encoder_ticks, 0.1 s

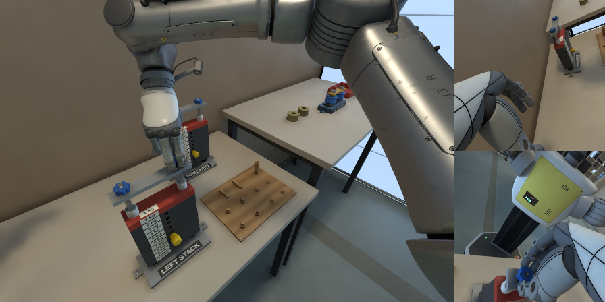R joints 117 32 -88 85 156 -96 -106, 493 30 307, 1 -1 -100, -100 1 -1, 20, tips 15 32 134, 26 67 135, 7 68 135, -11 46 60. L joints 99 106 -76 119 110 -64 12, 535 419 372, -1 0 -100, -91 42 0, 62, tips 12 -12 134, 26 -90 135, 7 -90 135, -11 -43 71. Torso joints 618. Base. Head -11 36. Camera 140 -13 572, 79 -16 -59, -19 -98 0
3385,2417,1050,3014,3820,960,842,20,15,32,134,26,67,135,7,68,135,-11,46,60,3180,3255,1185,3403,3294,1315,2190,62,12,-12,134,26,-90,135,7,-90,135,-11,-43,71,618,0,0,2048,1924,2456

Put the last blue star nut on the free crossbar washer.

3312,2506,1135,3105,3773,1115,1139,5,15,51,128,24,58,132,7,59,132,-11,46,60,3180,3255,1185,3403,3294,1314,2189,61,12,-12,134,26,-90,135,7,-91,135,-11,-43,71,617,0,0,2048,1924,2456
